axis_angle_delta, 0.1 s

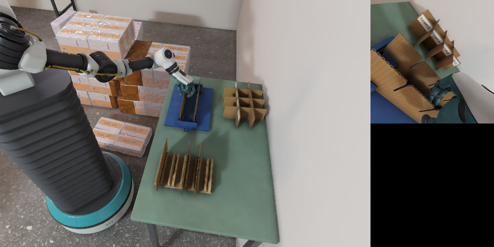R 621 -217 88, -15 -22 -96, 71 -70 5, 22, tips 15 28 124, 24 65 125, 7 65 125, -10 41 63, -21 39 57. Base. Camera 67 -929 917, 40 51 -76, 81 -58 4

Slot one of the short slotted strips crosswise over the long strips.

position: -0.4 -0.3 2.6; gripper: 2.2; thumb: 0.0 0.0 0.0; index: 0.0 0.0 0.0; middle: 0.0 -0.1 0.0; ring: 0.0 -0.1 0.3; little: 0.0 0.0 0.2
base: 0.0 0.0 0.0
